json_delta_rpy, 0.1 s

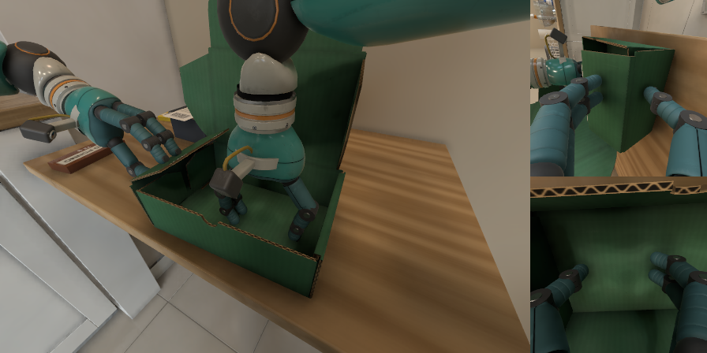R 393 61 19, 1 0 -100, 22 97 1, 73, tips 0 -45 146, 12 45 146, -12 44 146. L 411 221 86, -19 -86 -47, 10 45 -88, 50, tips 0 40 147, 12 -28 151, -12 -28 151. Base. Head 12 35. Camera 192 18 240, 80 17 -57, 21 -98 0

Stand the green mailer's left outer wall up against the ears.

{"right": {"grip": 0.63}, "left": {"grip": 0.38, "thumb": {"thumb_x": 0.0, "thumb_y": -6.4, "thumb_z": -0.7}, "index": {"index_x": 0.0, "index_y": 1.5, "index_z": -1.1}, "middle": {"middle_x": 0.0, "middle_y": 1.2, "middle_z": -1.1}}}
